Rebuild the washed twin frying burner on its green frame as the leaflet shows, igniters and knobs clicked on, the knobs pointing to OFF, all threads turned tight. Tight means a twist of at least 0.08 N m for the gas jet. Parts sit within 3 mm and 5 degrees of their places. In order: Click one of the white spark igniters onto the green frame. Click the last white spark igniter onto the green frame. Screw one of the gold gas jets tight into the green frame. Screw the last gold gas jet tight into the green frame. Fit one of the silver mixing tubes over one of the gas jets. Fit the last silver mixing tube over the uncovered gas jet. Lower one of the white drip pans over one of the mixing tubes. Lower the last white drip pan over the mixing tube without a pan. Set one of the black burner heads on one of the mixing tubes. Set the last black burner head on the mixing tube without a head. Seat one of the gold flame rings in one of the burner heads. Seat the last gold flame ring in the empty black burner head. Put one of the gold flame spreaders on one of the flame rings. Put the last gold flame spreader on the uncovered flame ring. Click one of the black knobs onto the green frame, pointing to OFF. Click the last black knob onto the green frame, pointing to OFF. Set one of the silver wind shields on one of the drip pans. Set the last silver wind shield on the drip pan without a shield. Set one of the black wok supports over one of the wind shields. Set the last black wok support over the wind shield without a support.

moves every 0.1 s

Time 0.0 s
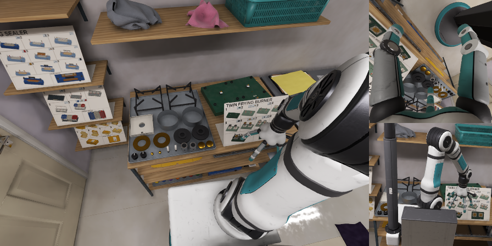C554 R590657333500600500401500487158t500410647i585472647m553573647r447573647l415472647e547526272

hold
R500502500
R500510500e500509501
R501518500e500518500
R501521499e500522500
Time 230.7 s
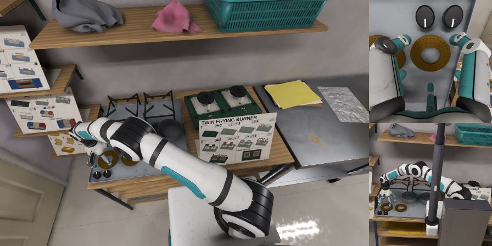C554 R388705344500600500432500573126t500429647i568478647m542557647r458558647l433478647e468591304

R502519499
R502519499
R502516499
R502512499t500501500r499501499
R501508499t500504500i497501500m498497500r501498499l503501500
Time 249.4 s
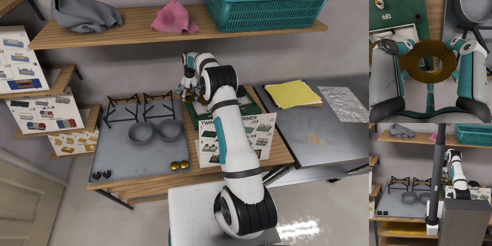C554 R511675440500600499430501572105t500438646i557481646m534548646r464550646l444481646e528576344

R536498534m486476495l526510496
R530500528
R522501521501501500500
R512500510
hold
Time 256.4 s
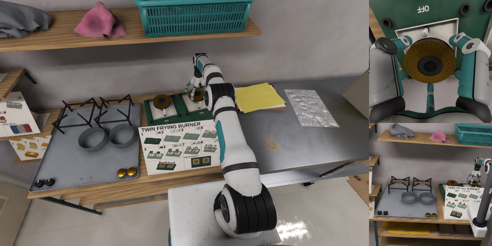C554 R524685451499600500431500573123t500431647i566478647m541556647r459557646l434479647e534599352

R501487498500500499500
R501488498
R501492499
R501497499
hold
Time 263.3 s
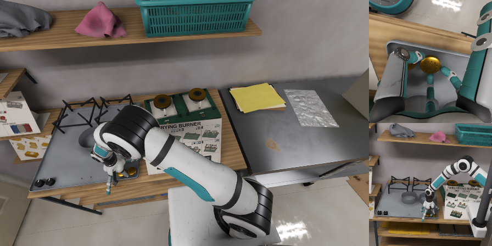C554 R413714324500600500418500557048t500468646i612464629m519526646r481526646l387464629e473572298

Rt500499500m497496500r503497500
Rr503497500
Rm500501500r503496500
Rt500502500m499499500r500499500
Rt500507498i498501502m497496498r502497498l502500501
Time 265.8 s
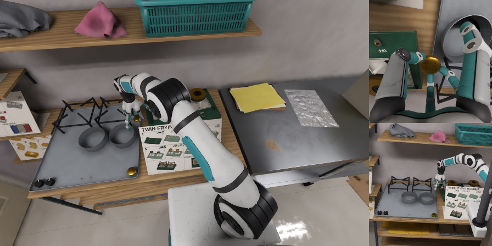C554 R432681398500600500422500563042t500470646i589471645m517523646r484523646l410471645e492576326

R539486533
R541486530501502500500
R543488527
R544489525500502500500
R545490525
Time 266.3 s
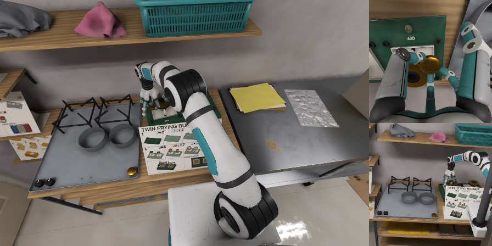C554 R455675414500600500425500566042t500470646i589471645m517523646r484523646l410471645e503573332

R546493524500502500500
R547496523
R548498522501502499500
R549499522m496490496
R548498522500501500500
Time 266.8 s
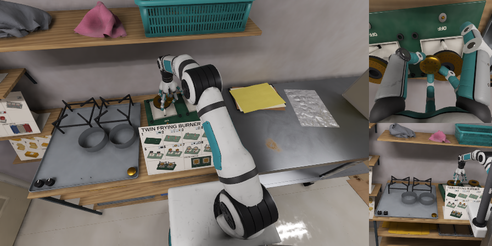C554 R481674427500600500427500568042t500470646i589471645m517523646r484523646l410471645e514572338

R548498522500502500500
R548499522500502500500
R547499523500502500500
R547499524
R546498525501502500500
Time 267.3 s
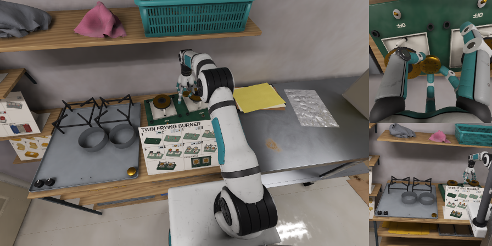C554 R507674441500600499429500570042t500470646i589471645m517523646r484523646l410471645e526579345

R543499525
R538501524500501499500
R529506518500501499500
R520510512501501500500
R511510506501501500500
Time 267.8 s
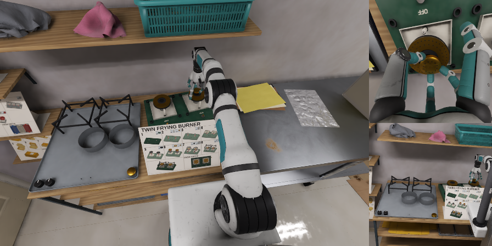C554 R523677451500600500431500572042t500470646i589471645m517523646r484523646l410471645e534594351

R506509502
R502505500
hold
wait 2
Rm495491496r503492497
hold
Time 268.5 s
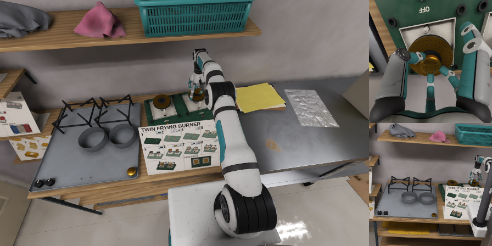C554 R524679452500600500431500572042t500470646i589471645m517523646r484523646l410471645e534597352

hold
hold
R501499498
R501500498
R501501498
R501502498
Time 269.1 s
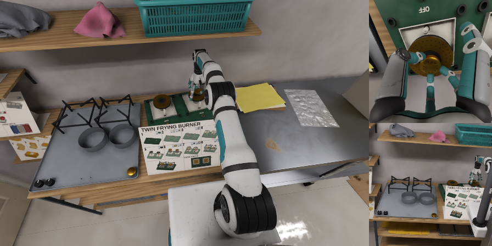C554 R524680452500600500431500572042t500470646i589471645m517523646r484523646l410471645e534597352

R501503498
R501503499
R501503499
R502503498
R502502498
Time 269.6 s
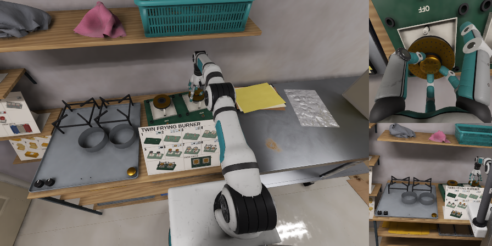C554 R524683452500600500431500572042t500470646i589471645m517523646r484523646l410471645e534599352

R501500498
hold
hold
Rt500508497m497493497r503494497
R501498498t500503499m499498499r501498499
Rt500499500m500501500r500501500
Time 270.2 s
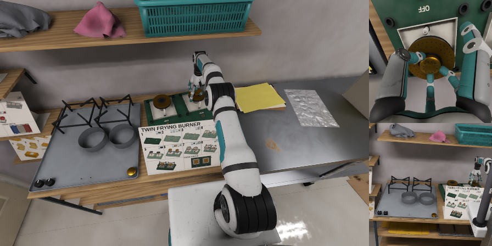C554 R524683452500600500431500572043t500469646i589471645m517523646r483523646l410471645e534599352

hold
Rt500499500m501501500r499501500
hold
Rt500497500i503499499m503503500r497503500l497499499
Rt500497500
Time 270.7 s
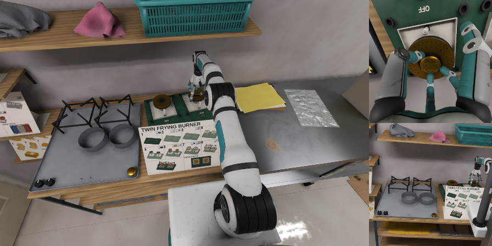C554 R524683452500600500431500572049t500466646i590471644m519526647r481525646l409470645e534599352

Ri507498496m503503500r497504500l493498496
R501498499i513496492l489496493
R501494499i516495490l488496492
R501490498500500501500i514495491m500501500l487496491
R501487498i509497494l489497491
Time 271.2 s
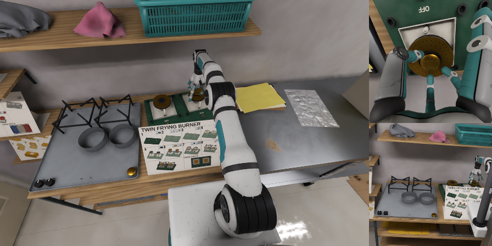C554 R524680452500600500431500572055t500465646i608465633m521528647r479528646l394466635e534598352

R501488498i506498495l492497493
R501492498l495498495
hold
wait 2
Rt500496501i499500501m502503501r498503501l501501501
Rt500482505i492503507m511514505r490514505l508503507
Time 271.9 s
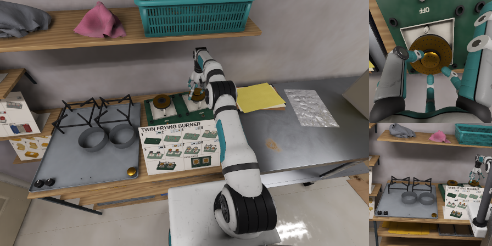C554 R524677452499600500431500572056t500464647i612463630m521529647r479529647l388463629e535596352

Rt500466505i482506513m522530504r479530504l518506513
Rt500454499i476508514m528538499r474536500l523507515
Rt500465496i480506511m523532495r477532496l520506512
Rt500478495
Rt500489497l506502503
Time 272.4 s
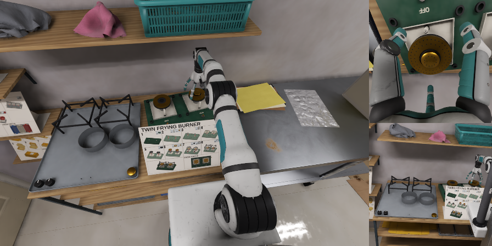C554 R524677452499600500431500572156t500414648i587471646m551570648r449570648l412471646e535596352

Ri498501501m502503499
Rr499501499
Rt500502500m500499500
R498497494t500509500i496501500m497496500r502497499l504501500
R493494488t500512500i493502500m495494500r504495500l507503500
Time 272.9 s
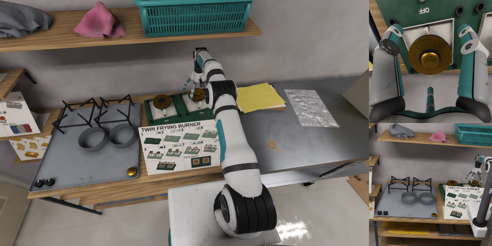C554 R523677451499600500431500572158t500412647i585472647m552571647r448572647l415472647e534594351

R485491480500499500500t500512500i491503500m494492500r506492500l510503500
R479490473t500509500i490503500m494492500r506492500l510503500
R472491470500499500500t500506500i490503500m494491500r506491500l510503500
R464493468t500505500i490504500m494491500r506491500l510503500
R458496468500499500500t500504500i489504500m493491500r507491500l510503500
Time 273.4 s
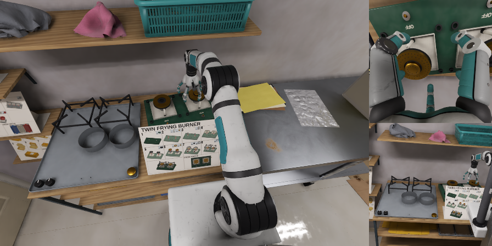C554 R509673437500600500430500571130t500427647i570477647m543559647r457559647l430477647e528575343

R456499470t500505500i489504500m493491500r507491500l510503500
R455500473499499500500t500506500i489503500m493491500r507491500l510504500
R455501475499498500500t500507500i489503500m493491500r507491500l510504500
R454502476t500508500i489503500m493490500r507491500l510504500
R453501477500499500500t500508500i489504500m493490500r507491500l511503500
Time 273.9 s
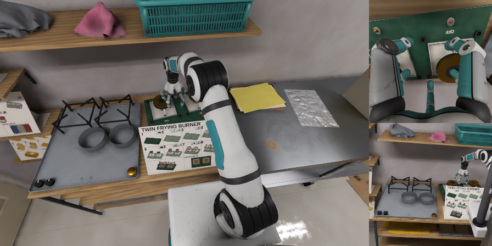C554 R483674423500600500428500570102t500436647i554482647m533545647r467546647l445482647e517568336

R453500478t500509500i489504500m493490500r507490500l511503500
R453501478500499501500t500509500i489504500m493490500r507490500l511503500
R453502477500498501500t500509500i488504500m493490500r507490500l511504500
R454501476t500510500i489503500m497495500r506491500l512504500
R455501474t500511500i495502500m497496500r503495500l506502500
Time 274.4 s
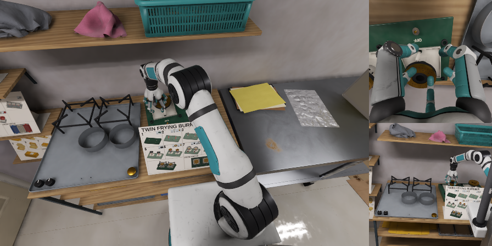C554 R456675411500600500427500568071t500449647i538488647m523532647r477532647l461487647e504569331

R456501473500499501500t500511500i496501500m498497500r502496500l506502500
R457502470500498501500t500511500
R459501467500498500500t500502499i494502498m497496498r504496498l506502498
R463502463t500505499i490503497m494491497r506492497l510503497
R467505460500499501500t500502500i501500500m499500500r500501500l500500499
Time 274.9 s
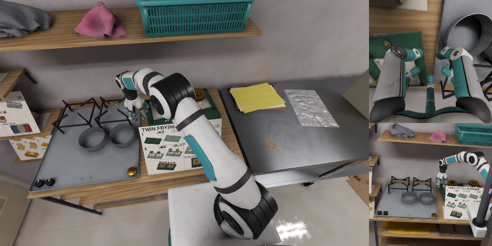C554 R433677394501600500425500566054t500461646i531490646m520527645r481526646l469490646e493570324

R473509458t500503500i499500500m499499500r501499500l501500500
R478514456499499500500t500506498i496502498m497496498r503496498l504501498
R484518453499498500500t500501500i503499501m502503501r498502501l497499501
R490519451
R496518451r496505502
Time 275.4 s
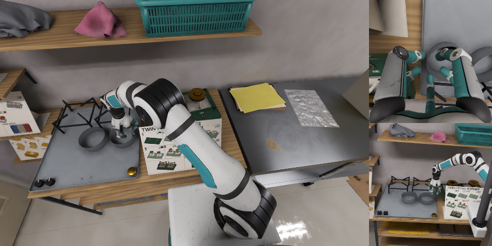C554 R421686369500600500424500565050t500466646i531490646m519526646r481526646l469490646e487567314

R500518451500499501500t500499501l497499501
R504518450
R507519450500499500500
R509518454
R511516458
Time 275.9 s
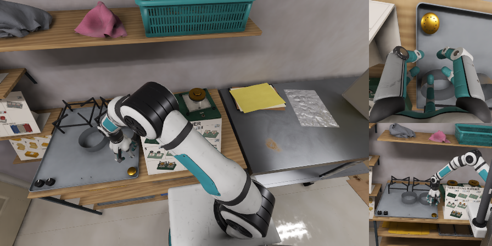C554 R422697343500600501423500564055t500464647i533489647m521529647r479528647l467489647e484561304

R511513465499499500500
R509509474
R506505484
hold
hold
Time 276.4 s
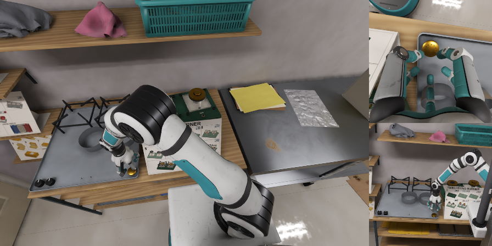C554 R426702331500600500422500563055t500464647i533489647m521529647r479528647l467489647e483560300

hold
hold
hold
R501500500
hold
hold
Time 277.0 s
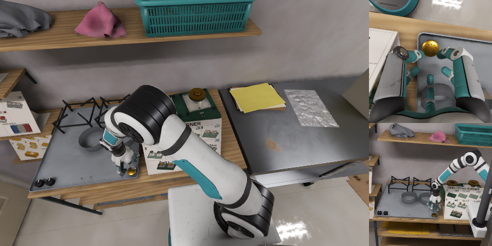C554 R426702331500600500422500563055t500464647i534489647m521529647r479528647l467489647e483560300

R502499498501500501500
R503503494505500506500
R505507489509500510500
R506507487510500512500
R506508488509500512500
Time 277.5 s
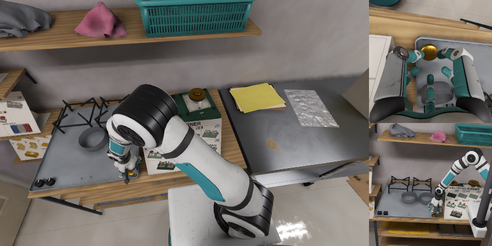C554 R427705327485598512424481562055t500465647i534489647m521529647r479528647l467489647e484557296

R504509491506500508500
R502510496
R501510499
R501508500
R501506500
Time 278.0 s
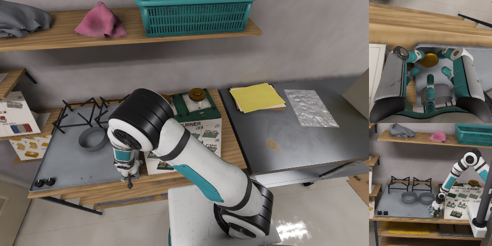C554 R427711326481597516425475561055t500465647i534489647m521529647r479528647l467489647e482559296

R501504500
R500501500
R498500502
R496499503
R495499504
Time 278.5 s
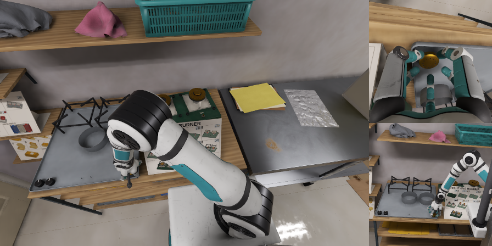C554 R425711327481597516425475561055t500464647i534489647m521529647r479528647l467489647e481560296

R495499505
R495499505
R495498504
R496499503
R498499502
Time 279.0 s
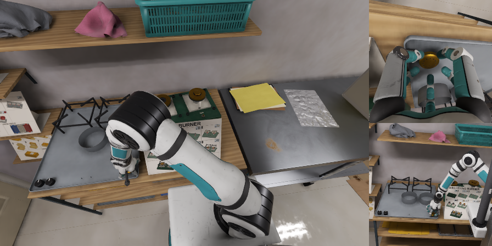C554 R423712329481597516425475561055t500464647i534489647m521529647r479528647l467489647e480562297

hold
hold
R501502500496500495500
R501505500491500489500t500502500i499500500m500499500r501499500l501500500
R500506500490500488500t500505500i495502500m497496500r503496500l504502500
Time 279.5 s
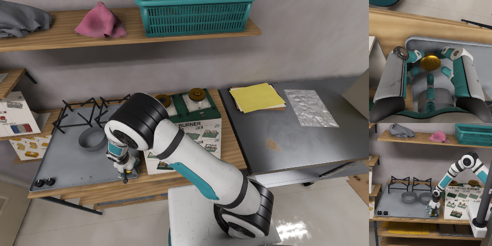C554 R423713330491599507423489563054t500465647i533489647m521528647r479528647l467489647e479565299

R499505499491500489500t500505500l505502500
R500503499494500493500t500505500i495502500m497496500r503496500l505502500
Rt500500499i495502500m497496500r503496500l505501500
Rt500499500i499500500m497496500r503496500l501500500
R502499499500500500500t500504498i495501498m498496498r503497498l504501498
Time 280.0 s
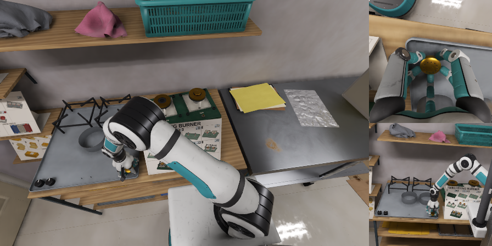C554 R423715329500600500422500563045t500468647i529491647m518524647r482524647l471490647e476569301

Rt500509497i489503495m494492495r506492495l510503495
Rt500513496i484505493m491488493r509488493l516505493
Rt500512496i484506493m490488493r509487493
R501494500
R501488499i485505493
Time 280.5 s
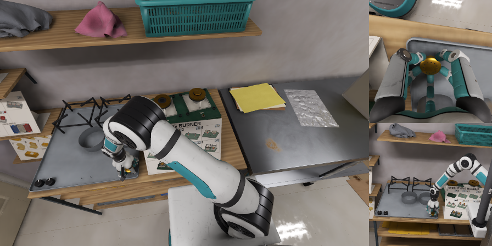C554 R423713329500600500422500563042t500471647i528491646m517524646r483523646l472491646e477569301

R501483499
R501479499t500511495l515505493
R501478499
R501478499
R501485500
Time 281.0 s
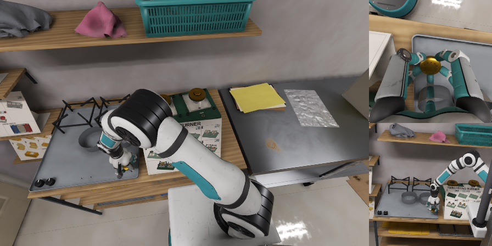C554 R423703329500600500422500563042t500471646i528491646m517524646r483523646l472491646e481562299

hold
hold
R501499499
hold
Rm492488494r509488494 B500503500
B500510500
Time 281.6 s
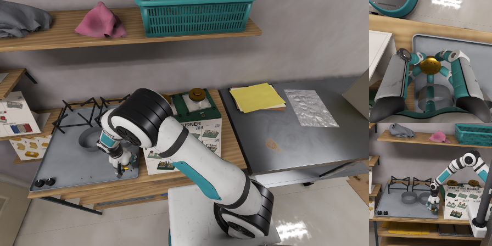C554 R423703329500600500422500563042t500471646i528491646m517524646r483523646l472491646e481561299

B500519500
B500527500
B500534500
B500540500
B501545500
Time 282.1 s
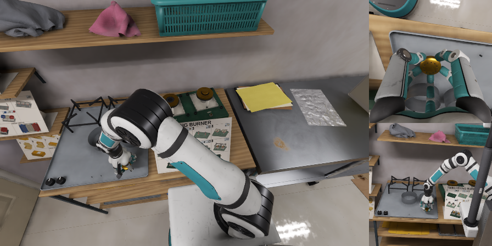C554 R422703329500600500422500563042t500471646i528491646m517524646r483524646l472491646e480562299

B501548500
B500551500
B500553500
B500553500
B500552500
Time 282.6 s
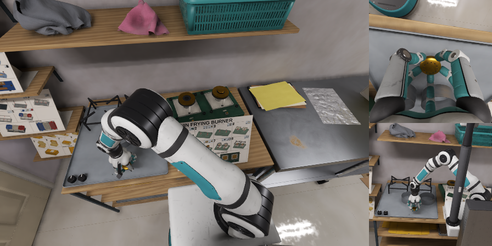C554 R423703329500600500422500563042t500471646i528491646m517524646r483524646l472491646e481561299

B500549500
B501545501
B501540501
B500534500
B500527500
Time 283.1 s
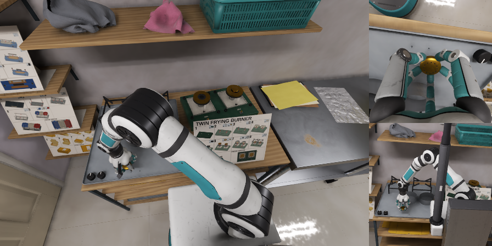C554 R423703329500600500422500563042t500471646i528491646m517524646r483524646l472491646e482561299

Rt500512495i486506493m491489494r510488493 B500519500
B500510500
hold
Rm491488494r509489494
hold
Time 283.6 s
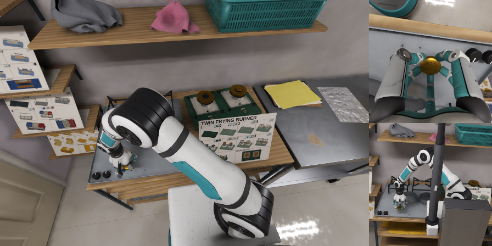C554 R423702329500600500422500563042t500471646i528492646m516524646r483524646l472492646e481561299

hold
R508497507r510488494
R519493517
R528490526500501500500
R533489531500502500500
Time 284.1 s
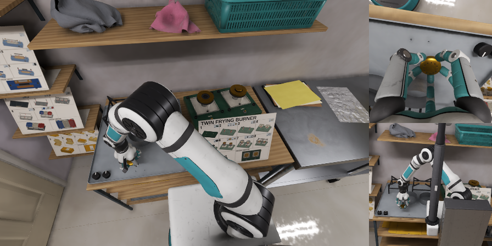C554 R430700336500600500423500563042t500471646i528492646m516524646r483524646l472492646e486559302

R536488535
R538488536500501500500
R538488537
R538488537500501499500
R538488536501501499500
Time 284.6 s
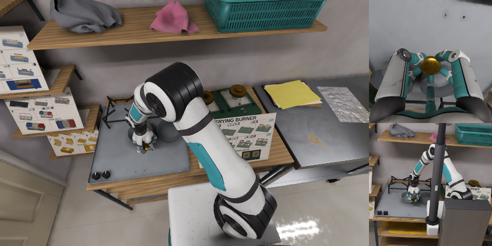C554 R450694357500600499424500565042t500471646i528492646m516524646r483524646l472492646e498554311

R538488536501502500500
R538488536
R538488537
R538488537500501499500i486505494r510487493l515505494
R537488536
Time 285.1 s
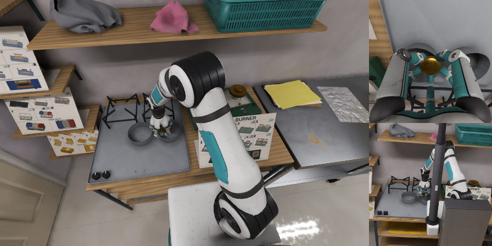C554 R471689378500600499426500567042t500471646i528492646m516524646r483524646l472492646e510552319

R537488536501502500500
R538488536
R538488537
R538488537500501499500
R538488536
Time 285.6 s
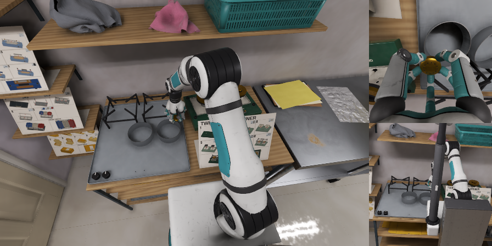C554 R492683398500600499427500569042t500471646i528492646m517524646r483524646l472492646e520554326

R538488536501502500500
R538488536
R538488536500501500500
R538488537500501500500
R538489537
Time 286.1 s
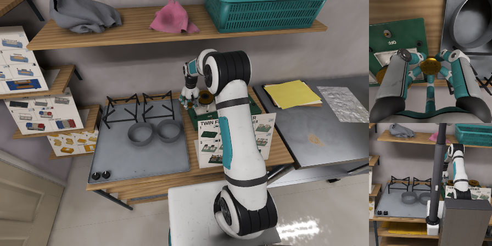C554 R512677419499600499429500570042t500471646i528492646m517524646r483524646l472492646e530560334

R538490536501501499500
R538492536501502499500
R537496536
R534500533500501500500
R527505525
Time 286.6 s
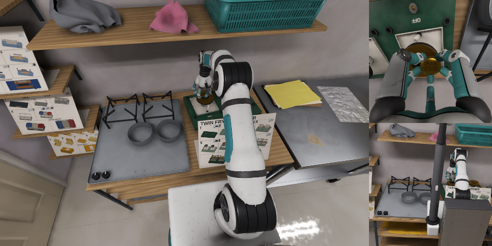C554 R532674439500600499431501572042t500471646i528492646m517524646r483524646l472492646e538575344

R518509516501501500500t500512494m491488494r511488493l514506493
R510511508
R505510503
R502505501m491489495r509488494
hold
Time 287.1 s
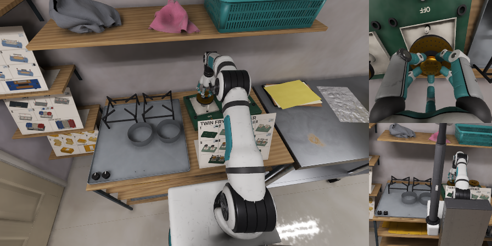C554 R538680444500600500431500573043t500472646i528492646m517525647r484525646l472493646e541583348

hold
Ri486505494m489487493l514504494
hold
R501500498
R501501497
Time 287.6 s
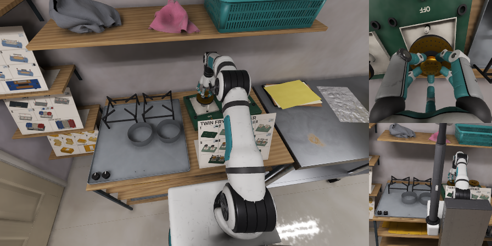C554 R538680444500600500431500573043t500472645i528493646m517525647r483525647l472493646e541583348

R501501497
R500502498
R500503499
R501504499
R501503498
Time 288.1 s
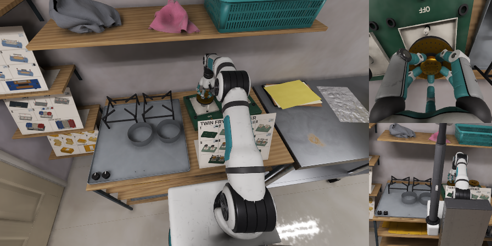C554 R538682444500600500431500573043t500472645i528493646m517525647r483525647l472493646e541583348

R501502498
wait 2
R501499499
Rt500510496i487506494r509487493
Rm490488493
R500499499t500507497i491504496m493491496r507491496l510503496
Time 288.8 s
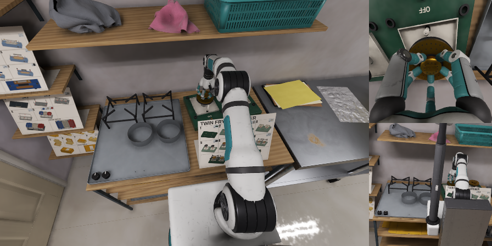C554 R538683444500600500431500573043t500472646i528493646m517525647r483525647l472493646e541583348

Rt500502499i497501499m498497499r502497499l503501499
R500498499t500500499i500499500m501500500r500501500l500501500
R501498499t500499500i501500500m501501500l499500500
Ri501500500r500501500
Rt500499500m500501500r499501500l499500500
